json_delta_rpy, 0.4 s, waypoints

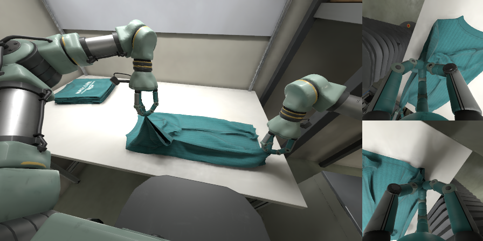R 426 -278 86, -21 0 -98, -96 17 21, 1, tips 0 -10 144, 8 4 143, -7 3 142. L 422 214 200, -35 1 -94, 54 82 -20, 0, tips 0 7 142, 7 0 142, -4 -3 143. Base. Camera 106 15 501, 70 14 -70, 19 -98 0

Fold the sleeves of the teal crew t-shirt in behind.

{"right": {"position": {"x": 14.8, "y": -1.4, "z": -15.4}, "rotation": {"roll": -0.2, "pitch": 1.8, "yaw": 0.0}, "grip": 0.17, "thumb": {"thumb_x": 0.0, "thumb_y": 22.7, "thumb_z": -15.8}, "index": {"index_x": -28.9, "index_y": -15.2, "index_z": -25.0}, "middle": {"middle_x": 27.9, "middle_y": -14.7, "middle_z": -23.9}}, "left": {"position": {"x": 44.3, "y": 0.6, "z": -46.9}, "rotation": {"roll": -0.1, "pitch": 1.1, "yaw": -0.2}, "grip": 0.19, "thumb": {"thumb_x": 0.0, "thumb_y": -20.9, "thumb_z": -14.0}, "index": {"index_x": -27.7, "index_y": 12.3, "index_z": -23.6}, "middle": {"middle_x": 26.5, "middle_y": 16.2, "middle_z": -26.1}}, "base": {"forward": -0.1, "left": 0.1, "turn_left": 0.0}}
